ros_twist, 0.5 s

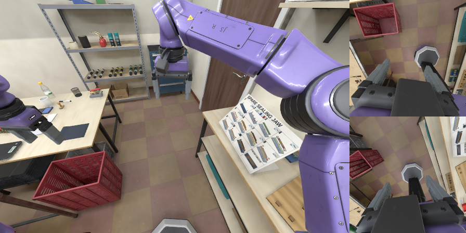R 483 29 476, 0 0 -100, 0 -100 0, 94. L 348 469 369, 0 0 -100, 0 -100 0, 94. Base. Camera 127 3 707, 73 3 -69, 5 -100 0

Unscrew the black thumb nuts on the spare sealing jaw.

right_twist: {linear: {x: 0.000, y: 0.000, z: 0.000}, angular: {x: 0.00, y: 0.00, z: 0.00}}
right_gripper: {position: 0.094}
left_twist: {linear: {x: 0.000, y: 0.000, z: 0.000}, angular: {x: 0.00, y: 0.00, z: 0.00}}
left_gripper: {position: 0.094}
cmd_vel: {linear: {x: 0.180, y: 0.000}, angular: {z: -0.001}}
